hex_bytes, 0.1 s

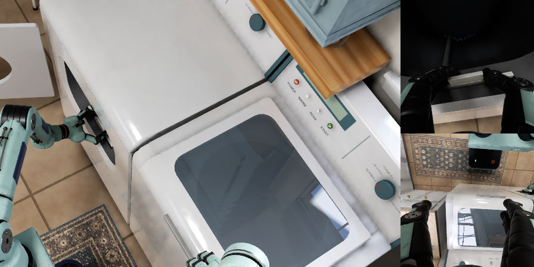R 199 1228 176, 0 100 0, -53 0 85, 152, tips 0 -92 177, 15 90 178, -15 90 178. L -161 2058 984, 73 50 47, 47 13 -87, 61, tips 0 44 176, 15 -29 176, -15 -51 178. Camera 2525, 12 90 42, 99 -13 0

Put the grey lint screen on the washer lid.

80080080080080080000080080080080080080080080080089C7F07A2800800800B1C800800800800800800800800800
